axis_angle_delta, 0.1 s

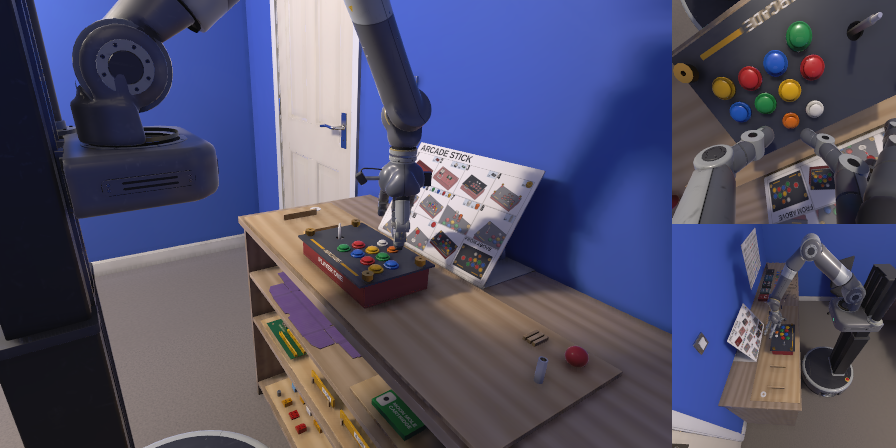R 573 -34 115, 0 0 -100, 56 83 0, 36, tips 0 -26 177, 30 125 157, 0 33 181, -30 120 161. Base. Camera -5 -688 477, 49 79 -36, 85 -53 1

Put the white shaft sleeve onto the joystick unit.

position: -0.5 -4.6 1.0; rotation: 0.40 0.21 0.89 1.1; gripper: 3.0; thumb: 0.0 -0.2 0.0; index: 0.0 0.1 0.0; middle: 0.0 -0.8 -0.3; ring: 0.0 0.4 -0.4
